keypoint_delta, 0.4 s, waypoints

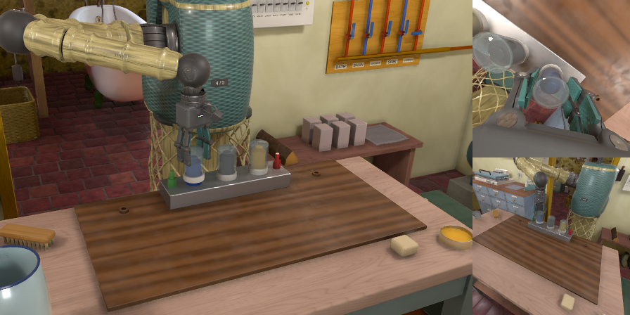R -96 588 1273, 0 100 0, -74 0 -67, 53. Camera 731, 1 42 91, 100 -3 0

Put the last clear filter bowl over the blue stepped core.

R500503501493501494507501507
